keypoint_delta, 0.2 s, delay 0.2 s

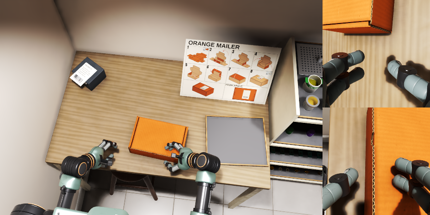R 24 1306 381, -61 72 33, 19 -28 94, 43, tips 0 -31 146, 12 30 146, -12 28 146. L -216 1281 392, 41 77 48, -16 58 -80, 28, tips 0 23 146, 12 -22 147, -12 -22 147. Base. Camera 1398, 0 91 42, 100 0 0

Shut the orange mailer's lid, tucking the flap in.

R502478500502500504501502496t500500500i500500500m500500501 L500477500499502497501497504t500501500i500500500m500500500 B500500500
